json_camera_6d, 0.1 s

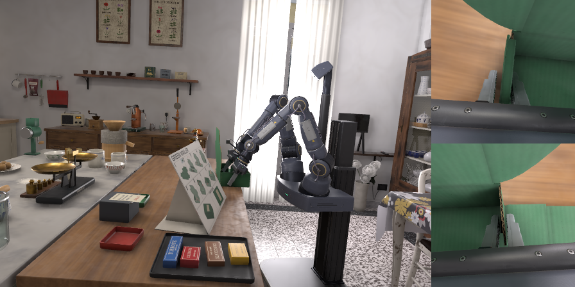R 48 154 1844, -64 77 3, -15 -16 98, 11. L 74 206 1627, -52 85 7, -12 -16 98, 20. Base. Camera 463, 6 -99 -15
{"right": {"position": [0.048, 0.154, 1.844], "rotation": [-0.753, -0.620, -0.220, -0.153, -0.159, 0.975], "gripper": 0.011}, "left": {"position": [0.074, 0.206, 1.627], "rotation": [-0.847, -0.499, -0.182, -0.118, -0.158, 0.980], "gripper": 0.020}, "base": [0.000, 0.000, 0.000]}

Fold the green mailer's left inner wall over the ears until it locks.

{"right": {"position": [0.075, 0.109, 1.860], "rotation": [-0.799, -0.579, -0.164, -0.144, -0.080, 0.986], "gripper": 0.030}, "left": {"position": [0.075, 0.202, 1.627], "rotation": [-0.828, -0.531, -0.181, -0.116, -0.153, 0.981], "gripper": 0.025}, "base": [0.000, 0.000, 0.001]}
